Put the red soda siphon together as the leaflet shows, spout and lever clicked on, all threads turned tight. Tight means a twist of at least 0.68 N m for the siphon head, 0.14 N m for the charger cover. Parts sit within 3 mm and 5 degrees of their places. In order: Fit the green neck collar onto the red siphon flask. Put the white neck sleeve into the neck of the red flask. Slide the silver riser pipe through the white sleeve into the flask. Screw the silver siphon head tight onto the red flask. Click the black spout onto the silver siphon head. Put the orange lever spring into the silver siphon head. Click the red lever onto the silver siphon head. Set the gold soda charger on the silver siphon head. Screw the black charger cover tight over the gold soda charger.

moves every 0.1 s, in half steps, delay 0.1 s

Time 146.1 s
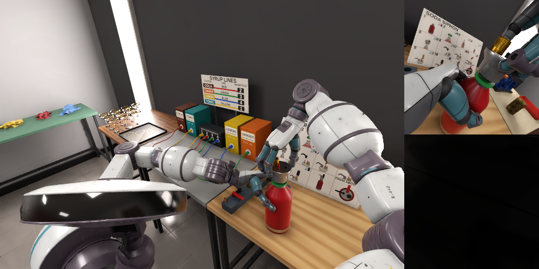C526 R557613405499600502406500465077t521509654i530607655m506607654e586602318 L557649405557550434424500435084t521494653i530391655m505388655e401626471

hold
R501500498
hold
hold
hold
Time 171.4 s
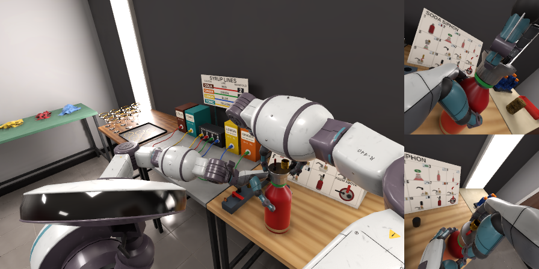C526 R557615407500600502598501480065t521513653i530599655m505599654e576563307 L556648405556550434424500435084t521494653i530392655m505388655e401626471

Rt502527497i499483498m501490499
Rt501511499i500493499m500496499
R500502500500498502500t500499500i501500500m499500500
Ri500501500m500501500
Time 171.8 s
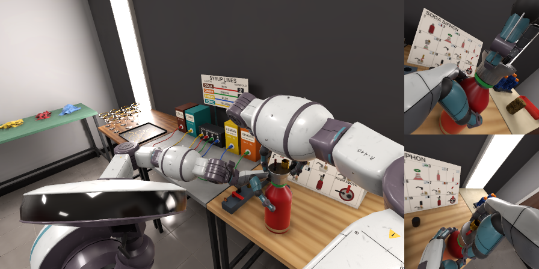C526 R557615407500600502598501481067t521513653i530600655m505600654e576563307 L556648405556550434424500435084t521494653i530392655m505388655e401626471

Rt500499500
R498502500500492500500m501501500
R496502501502454500500t500498500i500501500m500502500e519508460
R496502501502412500500t500495500i500506500m500506500
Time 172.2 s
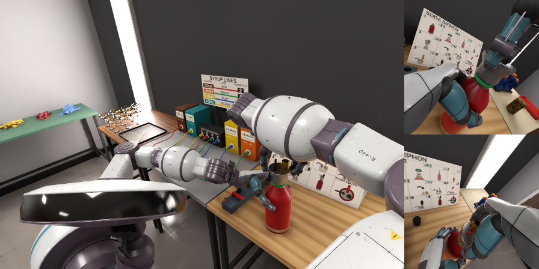C526 R557615407499600502599501486070t522511653i530602655m505602654e578564304 L556648405557550434424500435084t521494653i530392655m505388655e401626471

R497498497501388498500t500497500i500507500m500506500e549540401
R499498496503382497500t500499500i500505500
R497498497504386499500t500501500i500501500m501501500e547564402
R497500497504392501500i500499500
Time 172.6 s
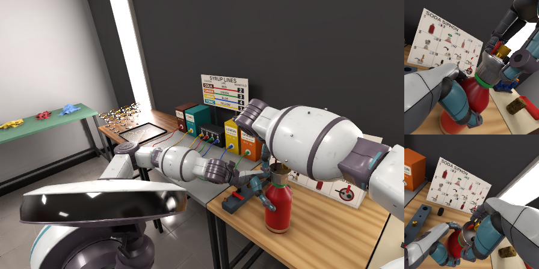C526 R556615407500600501581499558080t522508653i530608655m505608654e587574286 L557648405557550434424500435084t521494653i530391655m505388655e401626471

R497498497504398501500t500501500m500499500
R499498496504402501500e530574453
R501500498502406500500
R501498498502408500500e519562487
